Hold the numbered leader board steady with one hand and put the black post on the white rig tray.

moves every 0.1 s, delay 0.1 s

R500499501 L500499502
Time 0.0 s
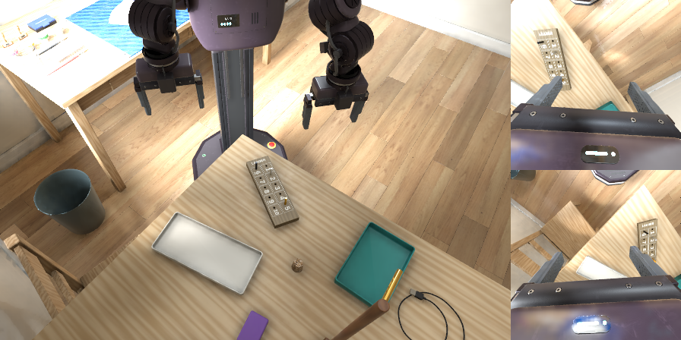C555 R453640392500600500598500520110e399568445 L545650392500600500598500520110e571572463

R500502501 L500502501
R500508502e503509498 L500508501e498510497
R500516502e503518498 L500516501e498519498
R500523501e502523498 L500523502e499524498
R501526501e501524496 L500526501e500525497
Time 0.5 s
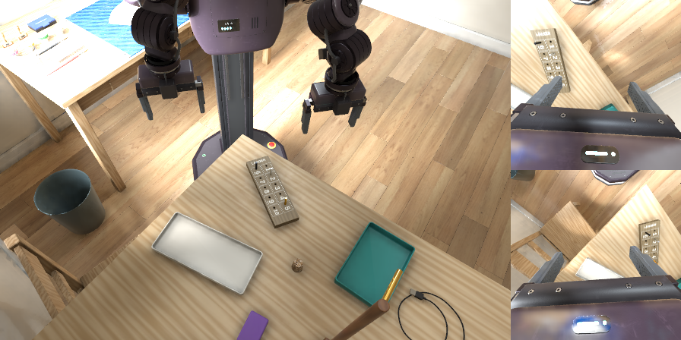C555 R453646392500600500598500520110e399572444 L545656392500600500598500520110e571576463

R500524501e501522497 L500524501e499523497
R500520501e502520498 L500520502e498521498
R500518502e503520499 L501518502e498521498
R501517502e503520499 L501518502e498521498
R501514502e504519499 L500514502e496519499
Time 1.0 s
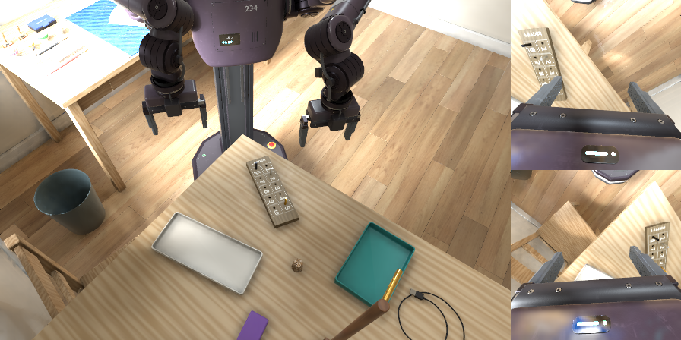C555 R453659392500600500598500520110e399586444 L545669392500600500598500520110e571590463

R500507501e504512499 L500507501e496512499
L500501501
hold
hold
hold
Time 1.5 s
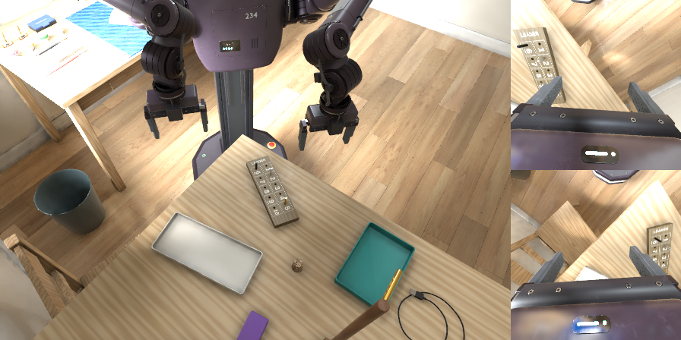C555 R453661392500600500598500520110e399589445 L545671392500600500598500520110e571593463

R503501501499499499460 L497501498499504500486
R507501502499498499460 L494501493498510499500
R513502503498496497460e503499499 L488502487497520498500
R519503503497494496460 L484503482496528498500
R521503503496494495460 L482503480496531497500
